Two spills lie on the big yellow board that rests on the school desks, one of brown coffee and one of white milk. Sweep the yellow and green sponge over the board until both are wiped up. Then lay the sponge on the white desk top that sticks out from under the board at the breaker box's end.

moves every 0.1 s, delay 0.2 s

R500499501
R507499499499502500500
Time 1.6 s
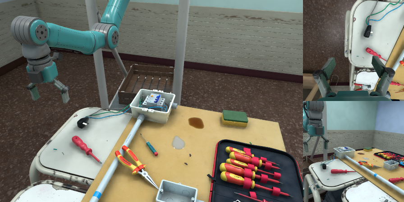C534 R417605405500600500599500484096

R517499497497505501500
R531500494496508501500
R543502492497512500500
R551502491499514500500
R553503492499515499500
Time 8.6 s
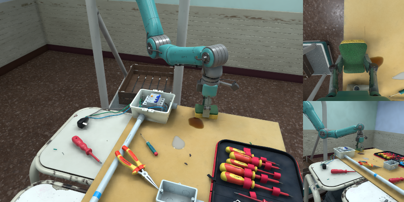C534 R557634432501600499485499401053

hold
hold
R493501494
R486501486501499501500
R481501480
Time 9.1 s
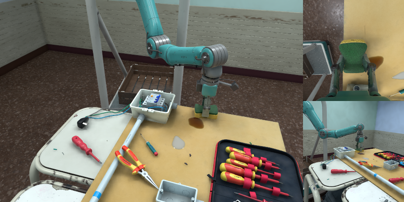C534 R556634432501600499485500401047

R479501477
R479500475499499500500
R479500474
R480501474
R480500474
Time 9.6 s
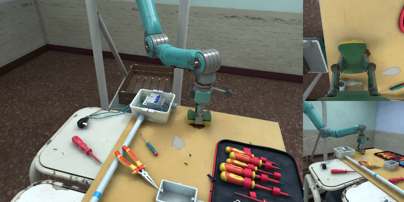C534 R546635420500600500486500401046

R479500474
R479500474
R479500474
R479500475
R478500475
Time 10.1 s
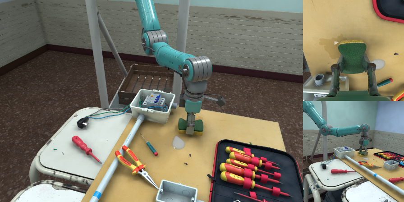C534 R536635406500600500486500401046

R478500475499501500500
R477500476
R478500477500501500500
R480500480499502501500
R484500484
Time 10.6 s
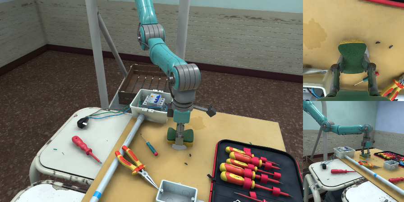C534 R525635392501600501485501401046

R490500491
R496500497500500500500
hold
hold
R496488502499500500496
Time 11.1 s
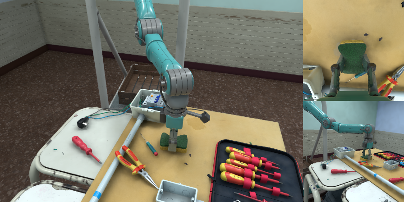C534 R519634386500600501484501401046

R492475503499500500509
R484467505500501500490
R475466507501502500504
R464475510501502500500
R457484513500502500500
